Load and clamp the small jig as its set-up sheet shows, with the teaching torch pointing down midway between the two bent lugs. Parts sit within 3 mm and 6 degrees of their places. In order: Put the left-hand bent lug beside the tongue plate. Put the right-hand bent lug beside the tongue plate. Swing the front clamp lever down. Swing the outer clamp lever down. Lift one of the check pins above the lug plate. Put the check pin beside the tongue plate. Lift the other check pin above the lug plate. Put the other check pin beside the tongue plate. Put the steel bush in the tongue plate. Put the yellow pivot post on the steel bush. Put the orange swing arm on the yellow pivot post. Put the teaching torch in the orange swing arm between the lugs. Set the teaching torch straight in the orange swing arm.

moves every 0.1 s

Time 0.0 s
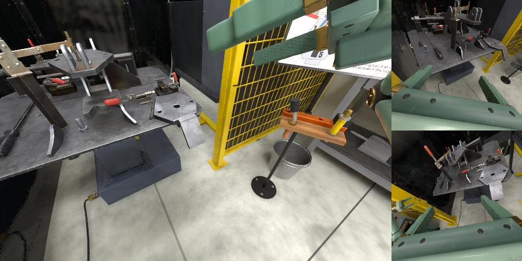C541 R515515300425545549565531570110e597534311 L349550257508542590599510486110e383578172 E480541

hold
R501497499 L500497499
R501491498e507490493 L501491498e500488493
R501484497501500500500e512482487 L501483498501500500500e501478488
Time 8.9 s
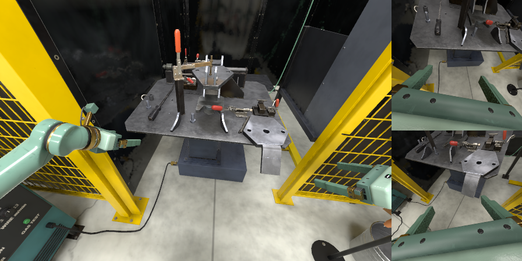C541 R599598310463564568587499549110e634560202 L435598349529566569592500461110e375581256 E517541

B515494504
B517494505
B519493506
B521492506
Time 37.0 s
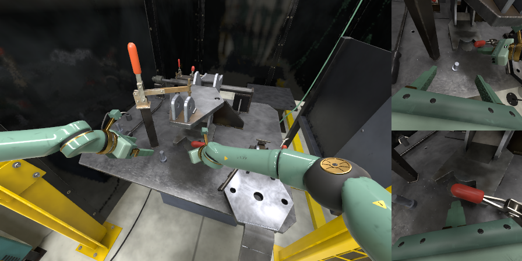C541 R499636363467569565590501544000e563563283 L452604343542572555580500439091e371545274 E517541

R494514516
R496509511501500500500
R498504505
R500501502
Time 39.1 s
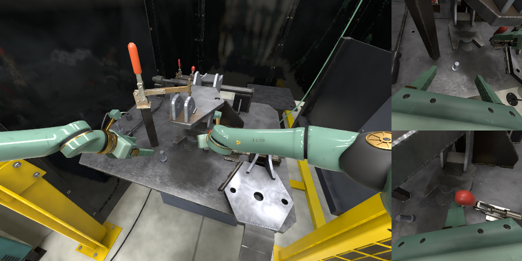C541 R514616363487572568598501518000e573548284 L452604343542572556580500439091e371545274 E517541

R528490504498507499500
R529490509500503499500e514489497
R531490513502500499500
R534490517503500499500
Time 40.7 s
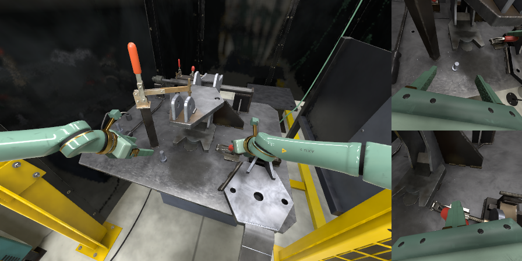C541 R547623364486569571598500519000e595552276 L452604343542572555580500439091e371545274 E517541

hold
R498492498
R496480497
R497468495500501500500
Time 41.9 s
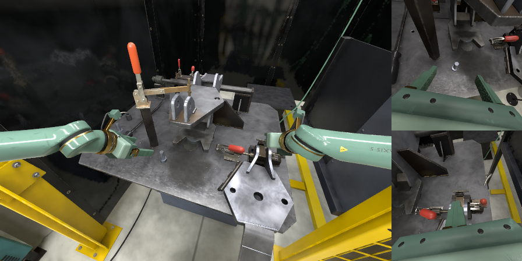C541 R576606350507570571599501489000e614537261 L452604343542572555580500439091e370545274 E517541

R524519498499506499500
R516526502
R512527504
R509523503
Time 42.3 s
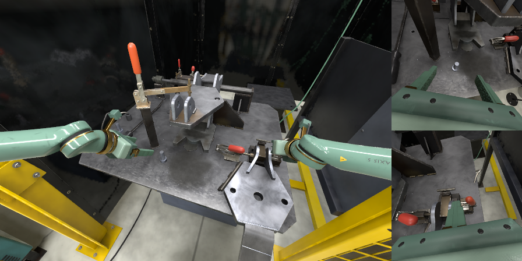C541 R584616351512570570599500484000e615544261 L452604343542572555580500439091e371545274 E517541

R507517503
R504509502
R502504500
hold
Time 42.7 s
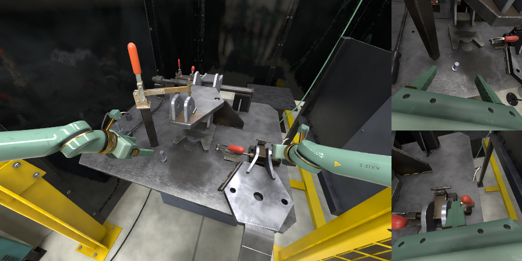C541 R586621352512570570599500484000e615548261 L452604343542572555580500439091e371545274 E517541

R500500500
R500500500e499498501
Re500498500
hold
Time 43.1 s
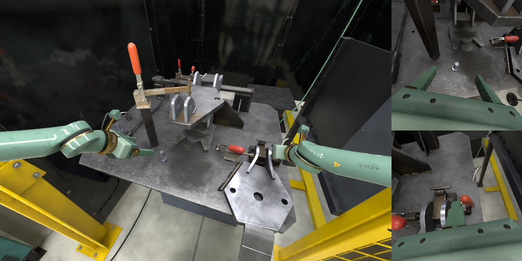C541 R586622352512570570599500484000e615548261 L452604343542572555580500439091e371545274 E517541

hold
R504495501501499501500
R509492502502499501500
R512492502502499501500
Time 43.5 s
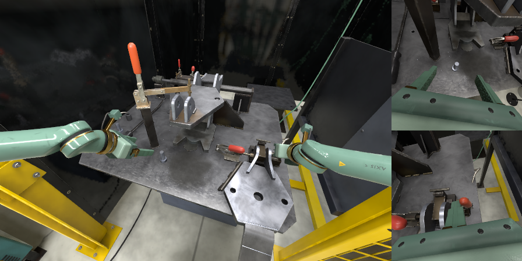C541 R588620352510569571599501485000e616547260 L452604343542572555580500439091e371545274 E517541

R515492503502500500500
R516494505
R517496504501500500500
R517497503e503497497
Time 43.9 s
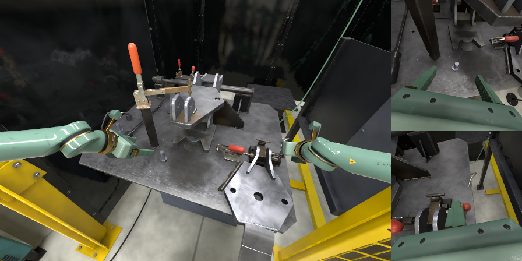C541 R594618354509568573599502486000e619547257 L452604343542572555580500439091e371545274 E517541

R518499503501500499500e503497497
R518501502501500499500e503501496
R517502501e504503494
R516504501502500500500e503504496
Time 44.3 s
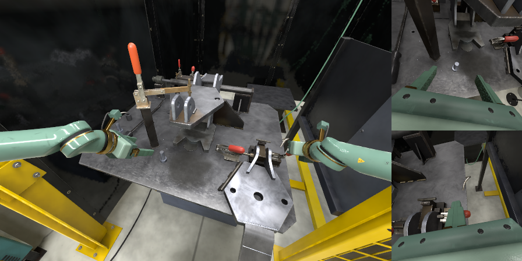C541 R601618355509567574599502486000e620547256 L452604343542572555580500439091e371545274 E517541

R514506500
R513508499501499499500
R512510498
R511512497
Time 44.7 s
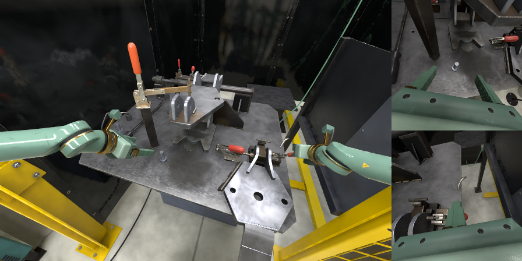C541 R607621354509566575599501487000e621549254 L452604343542572555580500439091e371545274 E517541

R509513497501500500500
R506514498502499500500
R504515498
R502515498
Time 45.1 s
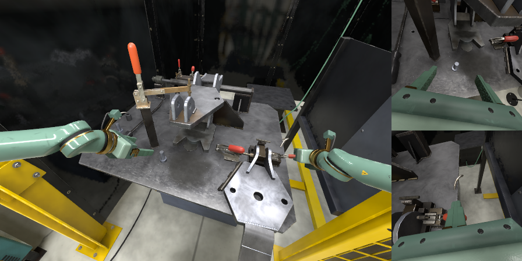C541 R610626354509564576599501488000e621553252 L452604343542572555580500439091e371545274 E517541

R501516498500500500500
R499510498501499500500
hold
hold
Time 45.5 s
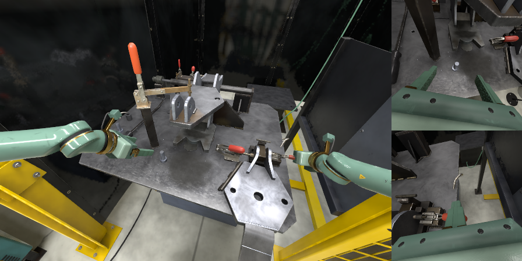C541 R610628354508563577599501488000e621556252 L452604343542572555580500439091e371545274 E517541

R496496496 L507505503499500501484
R493484495498501501500e504484499 L514511507498500503461
R487471493498503504500e505475498 L518516509496500504500
R481467490497505508521e505474497 L516519509496500504500e520499532
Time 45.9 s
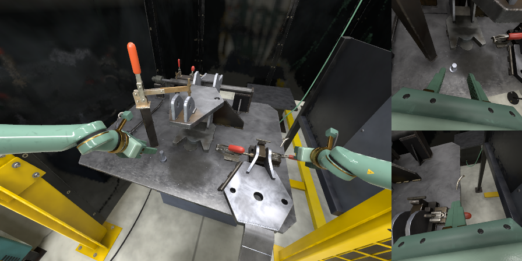C541 R606620351508565576599505485000e623551251 L458610346539576552579501439052e375543283 E517541

R472471487495509514500e503477498 L508520508497500503500
R466477484493512519540 L499519505
R463480483492514522520 L494515502500500499500
R462483482491515523519 L492511499
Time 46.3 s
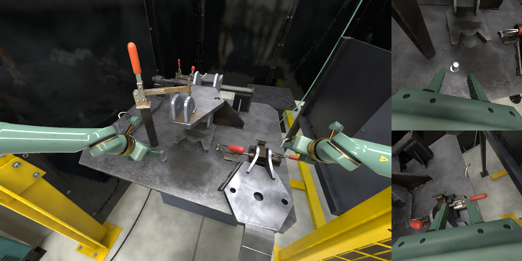C541 R591610345501574568589530466055e624543250 L457618348538577551579500439052e379545289 E517541

R462486482491514523500 L494506499
R462487482491514523511 L497503500
R463488482491514524500e499496501
R463488482491514524500 L499500500
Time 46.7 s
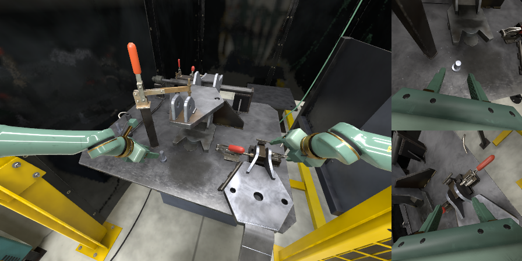C541 R576605337488580559565551444070e624541250 L456619348538577551579500439052e378545288 E517541

R463487482490513524500
R463487482490512524500 L500500499500501500500
R464487482490511524500
R465488482490511525500
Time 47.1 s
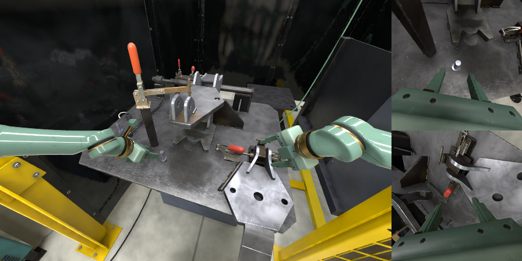C541 R560599330469581550533559426070e624543249 L456619348539577550579500439052e378545288 E517541

R466488482490511525500
R467487483490510525500
R468487483491509525500e503511494
R469487484491509525500
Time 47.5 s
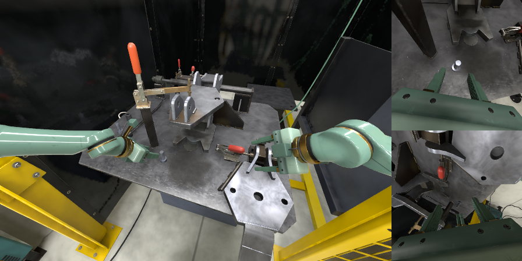C541 R546593322448572546499553415070e625548247 L456619348539577550579500439052e378545288 E517541

R470487484491509525500
R471488485491508524500
R477491488493506518500
R484493492495504512500
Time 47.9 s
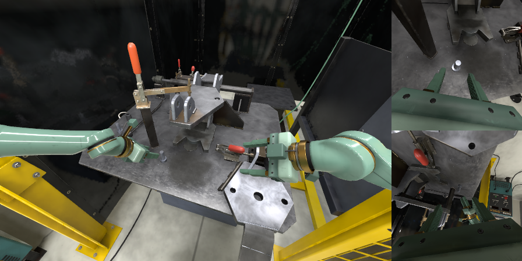C541 R535589317433559545475539411070e626555245 L456619348539577550579500439052e378545288 E517541

R492496495498502507500
R496498497
R498499499500500501500
hold
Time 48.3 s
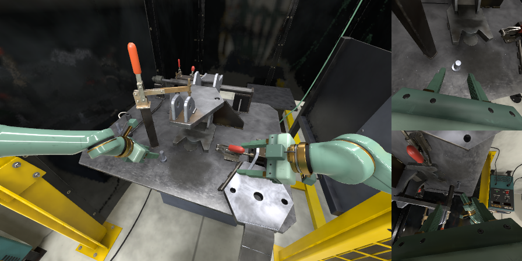C541 R534588316431557545472536411070e626556245 L456619348539577550579500439052e378545288 E517541

hold
hold
L504506504
L509513509500500499500
L511517512
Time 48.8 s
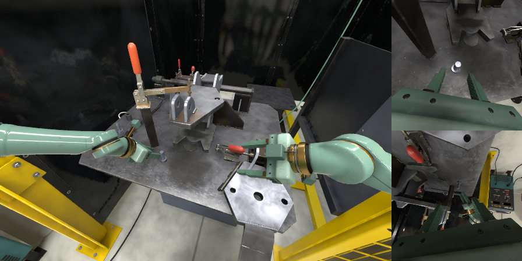C541 R534588316431557545472536411070e626556245 L458622350539577550579500439052e381546291 E517541

L511517512
R500499499 L509516511
L508514510
L507513509
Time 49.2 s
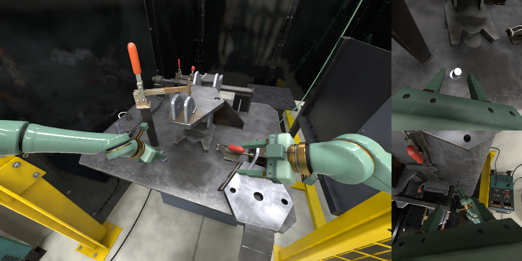C541 R534588316431557545472536411070e626556245 L462629356540577550579499439052e387550298 E517541

L506511507
L503506504
L501501501
hold
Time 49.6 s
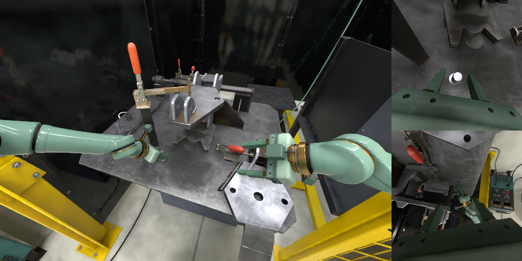C541 R534588316431557545472536411070e626556245 L464633358539577550579500439052e389551300 E517541

L500500499500499500460
L500500499500499500460
L500499499500500500460
L499499500500500500481
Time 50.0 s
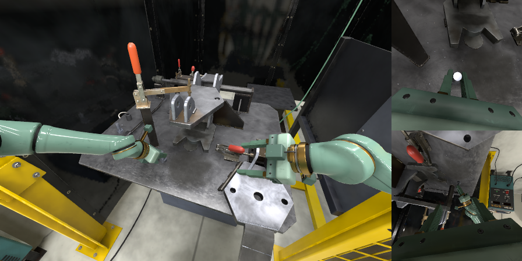C541 R534588316431557545472536411070e626556244 L464633358539577550579499439019e389552300 E517541

hold
hold
L500499499
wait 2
L500488498e498492499
